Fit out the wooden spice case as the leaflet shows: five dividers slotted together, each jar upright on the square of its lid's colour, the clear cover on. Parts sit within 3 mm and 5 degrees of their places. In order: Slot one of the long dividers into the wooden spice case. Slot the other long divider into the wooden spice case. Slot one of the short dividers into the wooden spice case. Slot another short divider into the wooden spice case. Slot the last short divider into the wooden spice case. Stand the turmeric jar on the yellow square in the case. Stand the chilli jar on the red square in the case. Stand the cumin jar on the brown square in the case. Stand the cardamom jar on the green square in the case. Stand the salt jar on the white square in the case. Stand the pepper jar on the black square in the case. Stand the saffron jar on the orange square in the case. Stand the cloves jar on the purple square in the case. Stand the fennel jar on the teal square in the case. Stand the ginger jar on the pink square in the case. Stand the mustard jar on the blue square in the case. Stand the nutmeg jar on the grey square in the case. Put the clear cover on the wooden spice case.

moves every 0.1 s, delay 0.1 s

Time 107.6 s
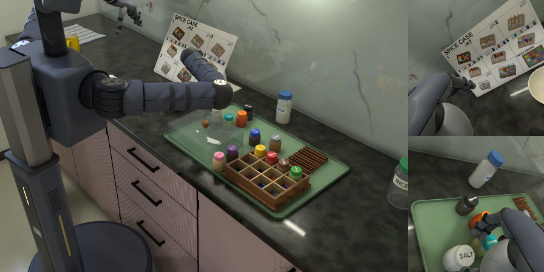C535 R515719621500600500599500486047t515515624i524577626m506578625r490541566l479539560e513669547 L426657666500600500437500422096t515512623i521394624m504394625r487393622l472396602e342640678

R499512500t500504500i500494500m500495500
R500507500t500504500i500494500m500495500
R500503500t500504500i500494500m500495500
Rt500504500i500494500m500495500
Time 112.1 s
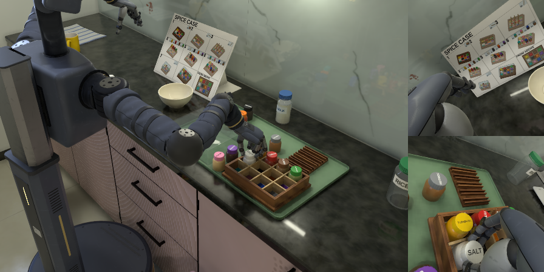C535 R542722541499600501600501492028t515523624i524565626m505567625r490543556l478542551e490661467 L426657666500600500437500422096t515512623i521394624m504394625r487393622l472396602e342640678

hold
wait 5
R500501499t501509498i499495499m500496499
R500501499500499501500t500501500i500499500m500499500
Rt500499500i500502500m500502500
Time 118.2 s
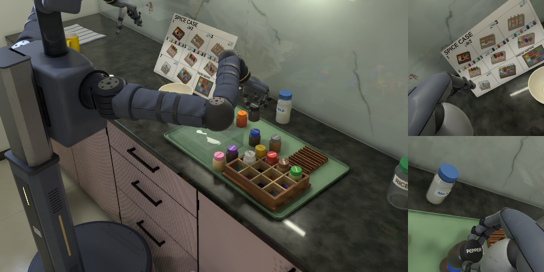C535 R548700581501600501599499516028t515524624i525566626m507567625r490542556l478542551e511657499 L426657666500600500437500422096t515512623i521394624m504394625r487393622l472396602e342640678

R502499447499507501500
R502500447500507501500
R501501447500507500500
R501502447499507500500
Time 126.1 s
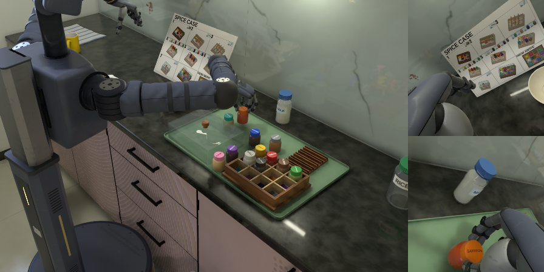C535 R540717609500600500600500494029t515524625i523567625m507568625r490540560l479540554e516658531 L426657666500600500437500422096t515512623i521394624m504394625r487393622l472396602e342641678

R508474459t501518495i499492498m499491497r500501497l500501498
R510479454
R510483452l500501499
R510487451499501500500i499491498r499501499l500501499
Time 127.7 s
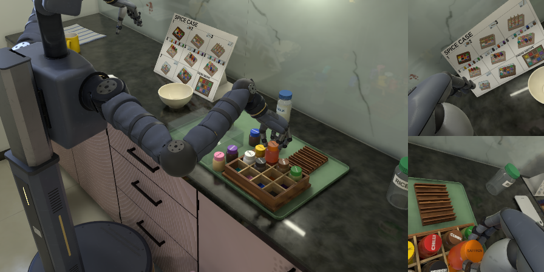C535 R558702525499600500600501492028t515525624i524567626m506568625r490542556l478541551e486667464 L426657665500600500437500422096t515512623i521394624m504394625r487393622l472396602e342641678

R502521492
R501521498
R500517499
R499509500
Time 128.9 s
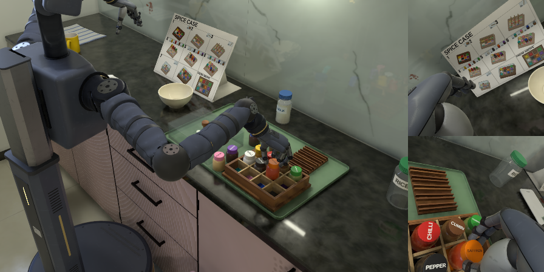C535 R558716521499600501600501492028t515525624i524567626m506568625r490542556l478541551e482668460 L426657666500600500437500422096t515512623i521394624m504394625r487393622l472396602e342641678

R500515500e500500500
R500511500e500500500
R500506500501500500500e499502500
Re500500500
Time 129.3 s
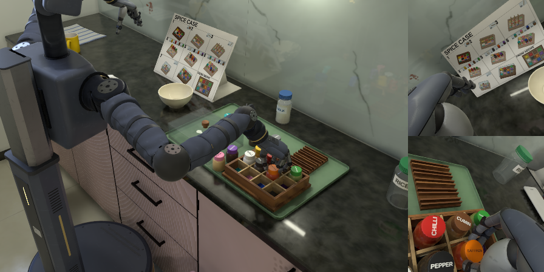C535 R558722521499600501600501492028t515525624i524567626m506568625r490542556l478541551e482668460 L426657666500600500437500422096t515512623i521394624m504394625r487393622l472396602e342641678

hold
hold
hold
hold
hold
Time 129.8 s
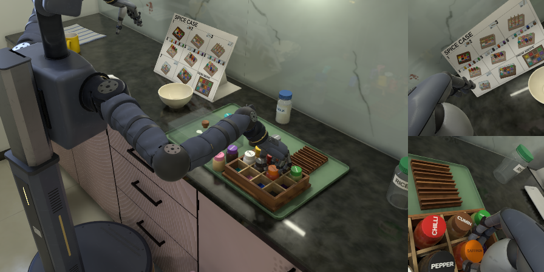C535 R558722521499600501600501492028t515525624i524567626m506568625r490542556l478541551e482668460 L426657666500600500437500422096t515512623i521394624m504394625r487393622l472396602e342641678

hold
R500501500
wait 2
Rt500509499i499495499m500495499
R500501500500499500500t499500500i500499500m500499500
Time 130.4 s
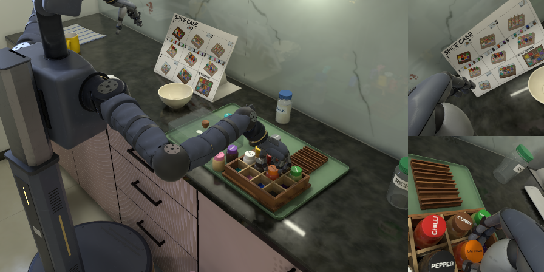C535 R558722521499600501600501492028t515524624i524567626m506568625r490542556l478541551e482668460 L426657666500600500437500422096t515512623i521394624m504394625r487393622l472396602e342641678

Rt500499500i500502500m500502500
R500500499500501501500t500498500i500503500m500503500
R500493499t500497500i500504500m500504500
R499486501t500493500i500508500m500507500r500499502l500499501
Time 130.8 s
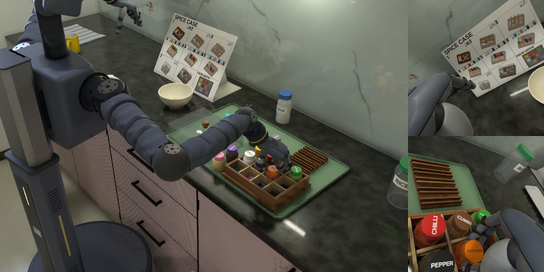C535 R558722521498600501600502492033t515522625i523570626m506570626r490542556l478541551e482668460 L426657666500600500437500422096t515512623i521394624m504394625r487393622l472396602e342641678

R497482503500499499500t500493500i500509500m500508500l501497503
R493482507499497499500r500499506l501498505
R484487517499494500500r500499504
R475493527500492500500e501502501
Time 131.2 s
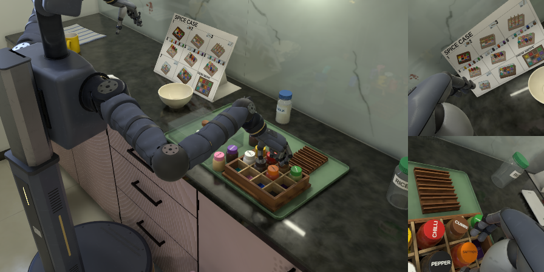C535 R556714523499600501600501495049t515515625i523579626m506579626r490540561l479539555e481668460 L426657666500600500437500422096t515512623i521394624m504394625r487393622l472396602e342641678

R469497532500490500500r500500502l500500502e502502502
R465499535500489500500e505499504
R463502537500488500500r500500502l500500502e507498505
R465504537500488500500r500500502e511498509
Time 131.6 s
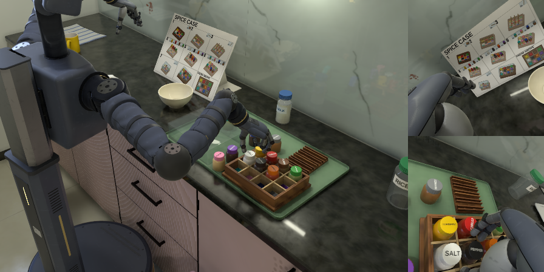C535 R542713538500600500599500511050t515514625i523579626m506579626r490540563l478539557e482668461 L426657666500600500437500422096t515512623i521394624m504394625r487393622l472396602e342641678

R469506533500489500500t500501500r500500502l501500502
R473508527500491500500r500500502
R482508518500494500500
R490508510500496501500
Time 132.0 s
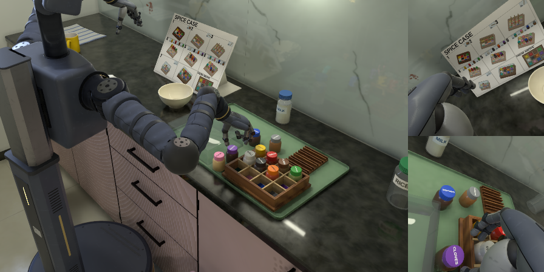C535 R529716552501600500597500526049t515515625i523579626m506579626r490540566l479539559e487667465 L426657666500600500437500422096t515512623i521394624m504394625r487393622l472396602e342641678

R495506504
hold
hold
hold
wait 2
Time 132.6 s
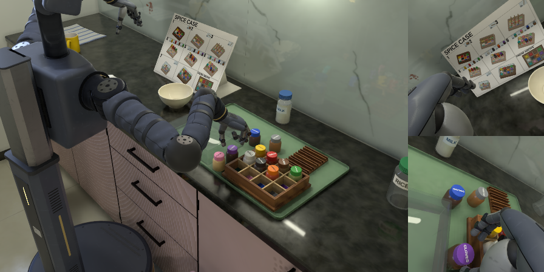C535 R527718553500600500596500528049t515515625i523579626m506579626r490540566l479539560e489666466 L426657666500600500437500422096t515512623i521394624m504394625r487393622l472396602e342640678

R501499500
R502499500
hold
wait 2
R499507501t500505500i500495500m500495500
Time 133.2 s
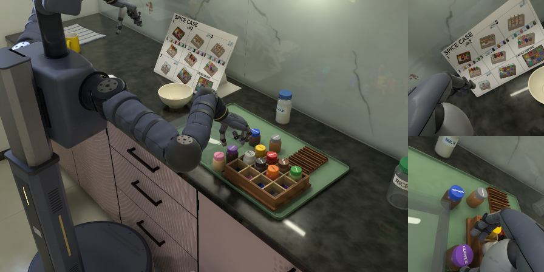C535 R527718553500600500596500528049t515515625i523579626m506579626r490540566l479539560e489666466 L426657666500600500437500422096t515512623i521394624m504394625r487393622l472396602e342640678

R498514501
R499515500t500505500i500494500m500494500
R500513499t500505500i500494500m500494500
R500508500t500505500i500494500m500494500
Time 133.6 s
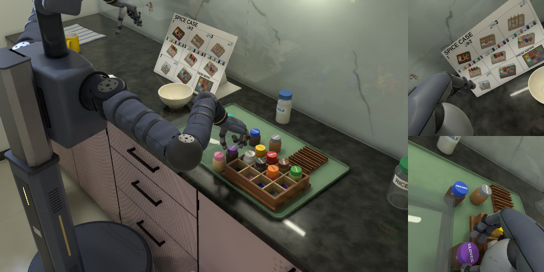C535 R527723553500600500596501528039t515520625i523574626m506574626r490540566l479539560e490665467 L426657666500600500437500422096t515512623i521394624m504394625r487393622l472396602e342640678

Rt500505500i500494500m501494500
Rt500502500i500494500m501494500
Rt500503499i500498499m500498499
Rt501510498i500496499m499496498r500500499l500500499
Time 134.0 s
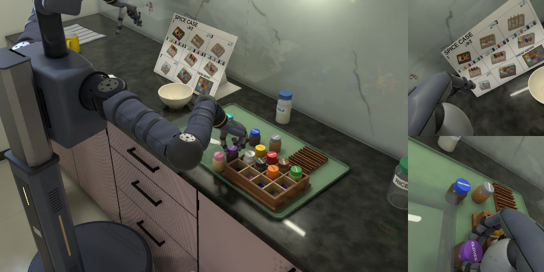C535 R527725553500600500596500528031t515522625i524568626m507568626r490540566l479539560e490665467 L426657666500600500437500422096t515512623i521394624m504394625r487393622l472396602e342640678

Rt502518496i499494498m499494497r500500497l500500497
Rt502520495i499492498m500492497l501500497
R500499500r500500497
R500491500i499490498m500491497r500500497l501501497
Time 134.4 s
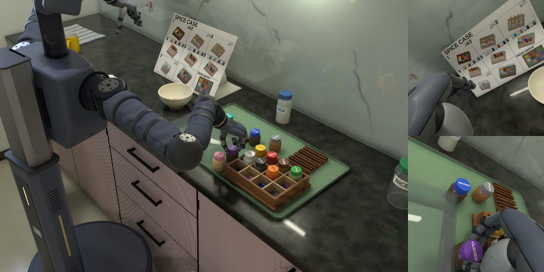C535 R527725553500600500596500528028t515524625i524567626m506568625r490540564l479539557e490665467 L426657666500600500437500422096t515512623i521394624m504394625r487393622l472396602e342641678

R500481500
R499469500r500500497l500500498
R500461499i498491497r500501497l500500498
R503464496500501499500e498505498
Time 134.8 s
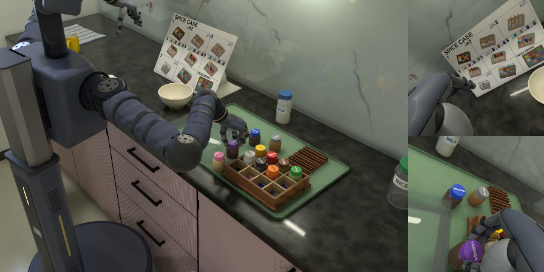C535 R527717553500600500596500528028t515524625i524567626m506568625r490540560l479540554e489665466 L426657666500600500437500422096t515512623i521394624m504394625r487393622l472396602e342640678

R508472492500503500500
R519480481500505500500r500501498l500501499
R528486470499507500500
R533491464500509500500
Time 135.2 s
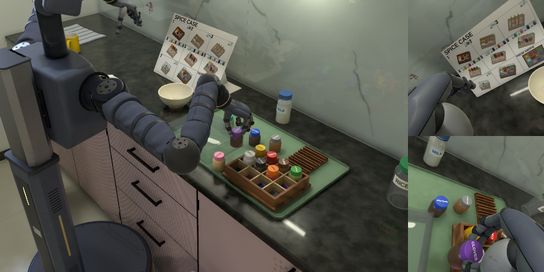C535 R531704549500600500597500524028t515524625i524567625m506568625r490541558l479540552e487667465 L426657666500600500437500422096t515512623i521394624m504394625r487393622l472396602e342641678

R536494462500509500500r500501499l500501499e488507491
R537496461500509500500e491507494
R537498462500510499500e494504496
R537500461499510499500e496503497
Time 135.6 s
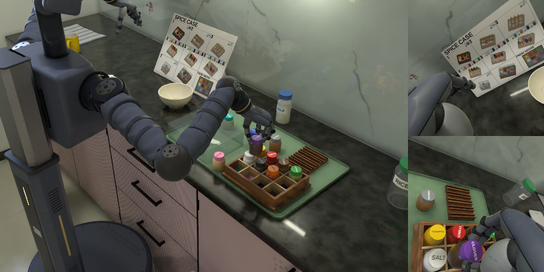C535 R547701532499600500599501511028t515524625i524567625m506568625r490542556l478541551e482670461 L426657666500600500437500422096t515512623i521394624m504394625r487393622l472396602e342640678

R536501462499509499500
R531503466500508500500
R526506472500507500500
R516514483
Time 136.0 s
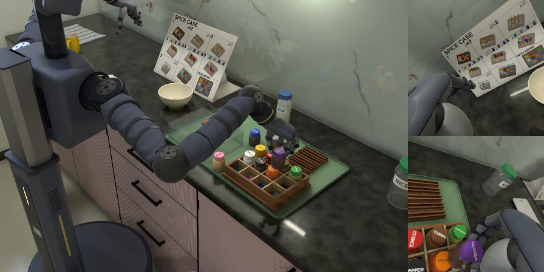C535 R562702516499600500600501497028t515524625i524567625m506568625r490542556l478541551e482670460 L426657666500600500437500422096t515512623i521394624m504394625r487393622l472396602e342641678

R507521494500502499500
R502521498
R500517500
R499509500
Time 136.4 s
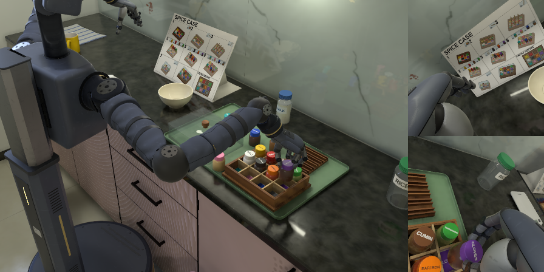C535 R567709511499600500600501492028t515524625i524567625m506568625r490542556l478541551e481669460 L426657666500600500437500422096t515512623i521394624m504394625r487393622l472396602e342641678

hold
hold
hold
hold
R500503501
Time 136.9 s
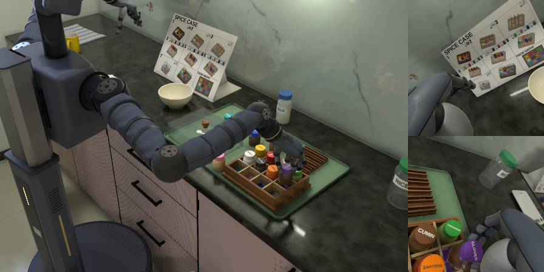C535 R567712511500600500600500492028t515524625i524567625m506568625r490542556l478541551e481669460 L426657666500600500437500422096t515512623i521394624m504394625r487393622l472396602e342641678

R501506501499500501500e502504502
R501511501e502504502
R500515501500500501500e500501500
R499517500e499499499
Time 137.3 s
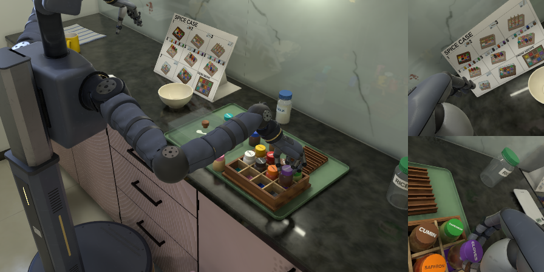C535 R567715511499600499600501492028t515524625i524567625m506568625r490542556l478541551e481670460 L426657666500600500437500422096t515512623i521394624m504394625r487393622l472396602e342640678

R499515500
R500510500
R500505500
R500502500
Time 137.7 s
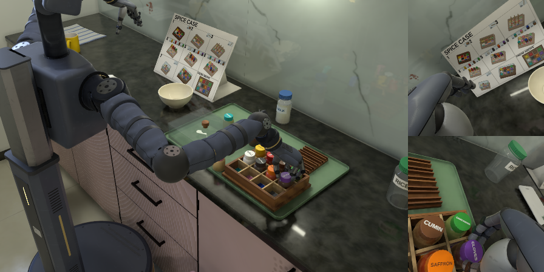C535 R567721511498600499600502492028t515524625i524567625m506568625r490542556l478541551e481670460 L426657666500600500437500422096t515512623i521394624m504394625r487393622l472396602e342641678

hold
hold
Rt500509498i499495499m500495499
R500500500500499500500t499500500i500499500m500499500
Rt500499500i500502500m500502500
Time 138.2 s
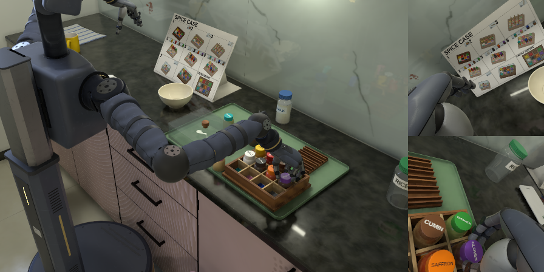C535 R567722511498600499600502493029t515524625i524567625m506568626r490542556l478541551e481670460 L426657666500600500437500422096t515512623i521394624m504394625r487393622l472396602e342641678

R500499500500501500500t500498500i500503500m500503500
R500493500t500497500i500504500m500504500
R499486501t500493500i500508500m500508500r500499502l500499501
R498482504t500493500i500508500m500508500r500499504l501497503
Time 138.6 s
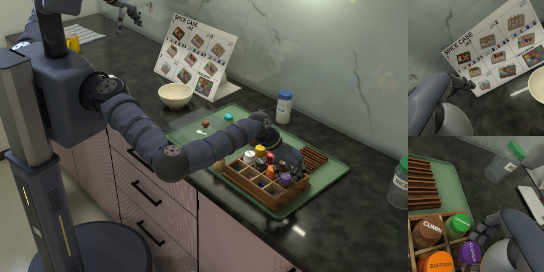C535 R567720511498600499600501492036t515520625i524571626m506572626r490542556l478541551e482670460 L426657666500600500437500422096t515512623i521394624m504394625r487393622l472396602e342641678

R496481510t500496500i500506500l501498505
R490485522r500499506l500499503
R485491534l500500502
R482495543500501500500r500499504l500500502
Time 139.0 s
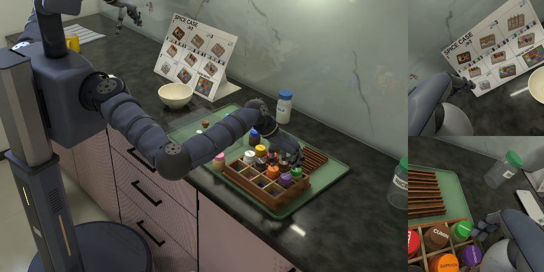C535 R564713518499600500600501492049t515515625i524578626m506579626r490540563l478539556e483669461 L426657666500600500437500422096t515512623i521394624m504394625r487393622l472396602e342641678

R480497547
R480498547500501500500r500500502l500500502
R480499548500501500500
R479499548l501500502
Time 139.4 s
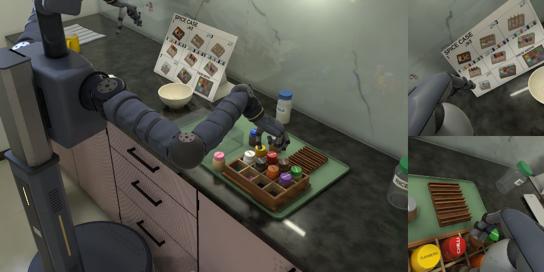C535 R555711539499600500600501490049t515515625i524578626m506579626r490540566l478539558e491665468 L426657666500600500437500422096t515512623i521394624m504394625r487393622l472396602e342640678

R479499548500501500500
R480500548l500500501
R480501548500501501500
R479501548500501501500e523487542 Le499500500
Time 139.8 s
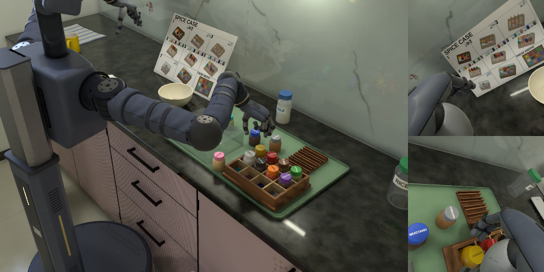C535 R546711560500600500599500489049t515515625i524578626m506579626r491540566l479539559e502661482 L426657666500600500437500422096t515512623i521394624m504394625r487393622l472396602e342640678

R479502548500501500500
R480502547
R479504547500501500500
R480504548
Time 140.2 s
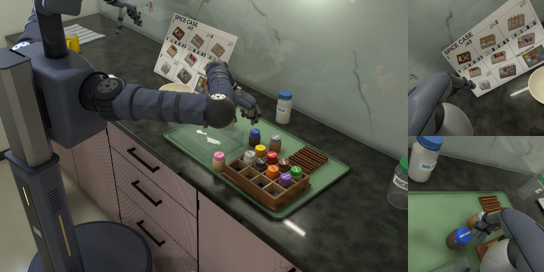C535 R537712582500600499599500487049t515515625i524578626m506579626r491540566l478539560e512656501 L426657666500600500437500422096t515512623i521394624m504394625r487393622l472396602e342640678

R480505547500501500500e508492553
R482507542
R485508535501501500500
R489509524
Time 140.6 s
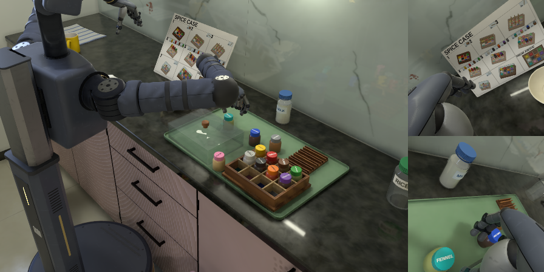C535 R529715601500600499599500486049t515515625i524578626m506579626r491540566l478539560e516653524 L426657666500600500437500422096t515512623i521394624m504394625r487393622l472396602e342640678

R494509513500500500500
R498505505
R499501501
hold
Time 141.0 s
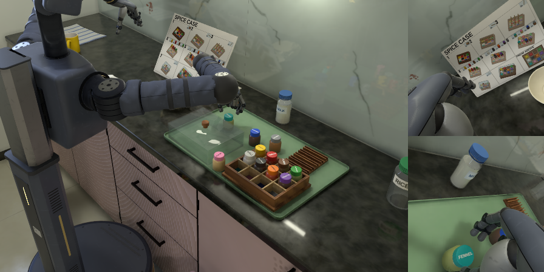C535 R527718607500600499599500485049t515515625i524578626m506579626r491540566l478539560e516655533 L426657666500600500437500422096t515512623i521394624m504394625r487393622l472396602e342640678

hold
R500500500
hold
R500504500t500506500i500495500m500494500
R499511500
R499515499t500505500i500494500m500494500
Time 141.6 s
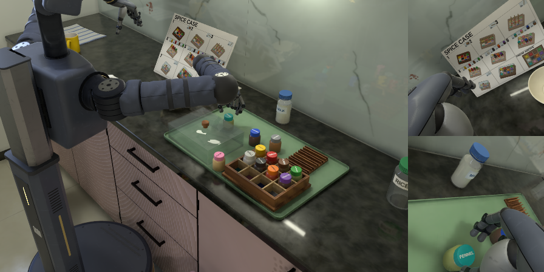C535 R526719607500600500599500485043t515518625i524576626m506576626r491540566l478539560e516655533 L426657666500600500437500422096t515512623i521394624m504394625r487393622l472396602e342640678

R499514499t500505500i500494500m500494500
R500510500t500505500i500494500m500494500
R500505500t500505500i500494500m500494500
R500502500t500501500i500494500m500499500
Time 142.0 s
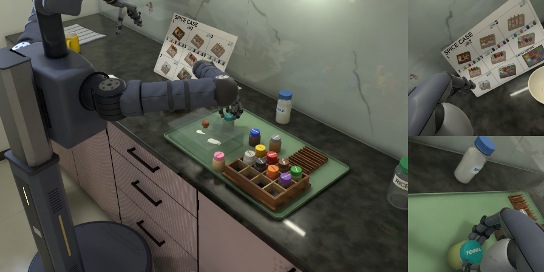C535 R526724607500600499599500486031t515523625i524569626m506569626r491540566l478539560e516657533 L426657666500600500437500422096t515512623i521394624m504394625r487393622l472396602e342640678

Rt500505499i499498500m500497499
Rt501512497i499496498m500494497r500500498l500501498
Rt502519495i499493498m500492497r500500497l501500497
Rt502519495i499492498m500491497l501501497
Ri499492498r500500497l501501497
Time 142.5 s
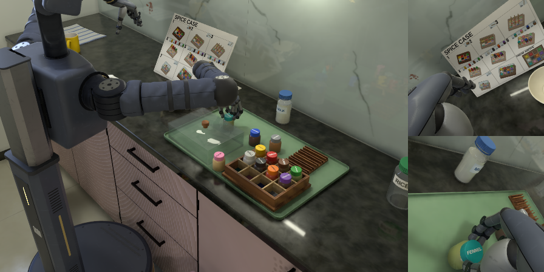C535 R526725607500600500599500486028t515524624i524567625m506567625r491540564l479539557e516658533 L426657666500600500437500422096t515512623i521394624m504394625r487393622l472396602e342640678

R500496500r500500497
R500487500l500500498
R500475500r499500497l500500498e499486498
R500464500
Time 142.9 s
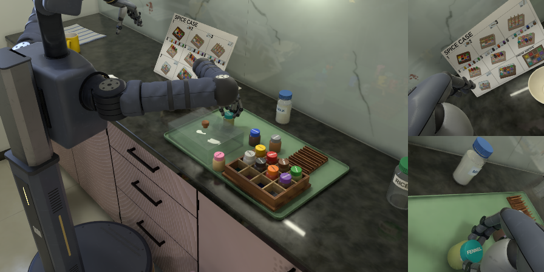C535 R526721607500600499599500485028t515524624i524567626m506568626r491540561l479540554e516657533 L426657666500600500437500422096t515512623i521394624m504394625r487393622l472396602e342640678

R500462498r500501497l500501498
R500468494
R501477483
R503484468r500501498l500501499
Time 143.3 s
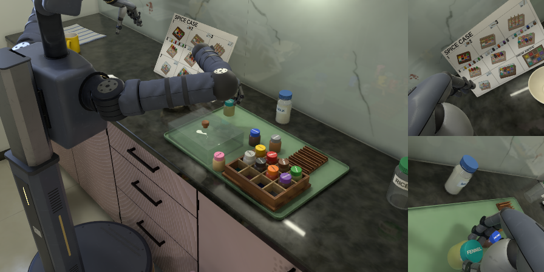C535 R526706605500600500599500486028t515524624i524567626m506568626r490541558l479541552e515650530 L425657666500600500437500422096t515512623i521394624m504394625r487393622l472396602e342641678

R503489456500499500500
R503492450500498500500
R503495448r499502499e489505445
R504497448500499500500
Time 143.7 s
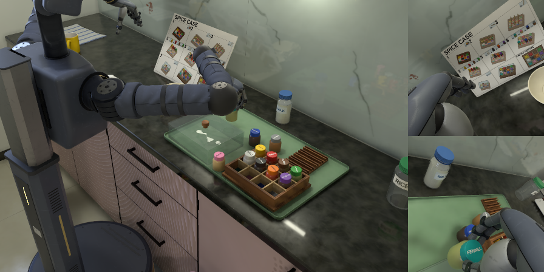C535 R528702585500600500599500487028t515525624i524567626m506568626r490542556l478542551e514652511 L426657666500600500437500422096t515512623i521394624m504394625r487393622l472396602e342641678

R504498448500498500500
R503500447
R503501447499499500500
R504502448499499500500
